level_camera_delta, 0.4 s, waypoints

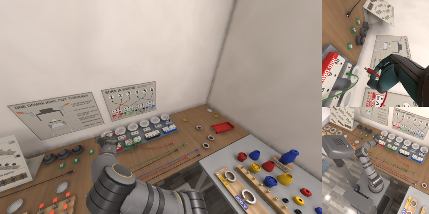R -375 591 468, -8 67 74, -98 -19 7, 1, tips 16 29 90, 16 47 91, 6 38 52. Base. Camera 756, 0 57 82, 100 0 0

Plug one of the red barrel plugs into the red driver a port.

R501547537524487489499t501511495i502490494m500500500 B500500500
